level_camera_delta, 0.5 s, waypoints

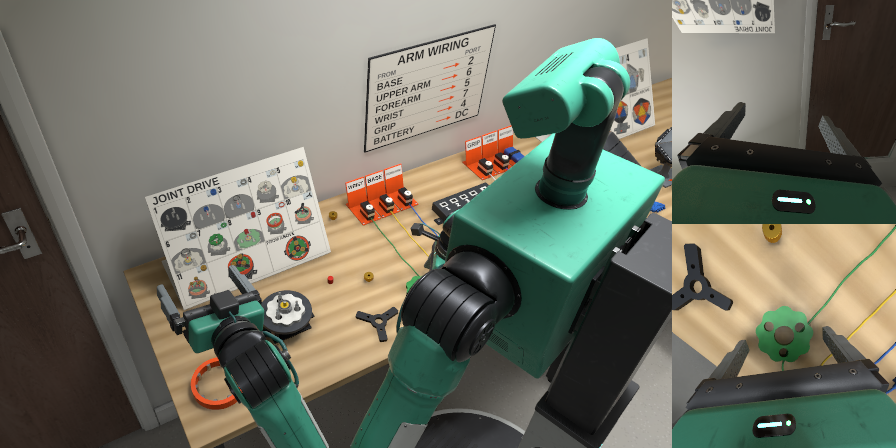R 239 1159 1007, -29 96 5, 19 0 98, 110. L -216 731 629, -54 7 84, -84 -19 -52, 110. Base. Camera 1996, 0 69 72, 100 -1 0

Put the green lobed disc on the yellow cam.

R499524501501502500500 L499500500 B500500500
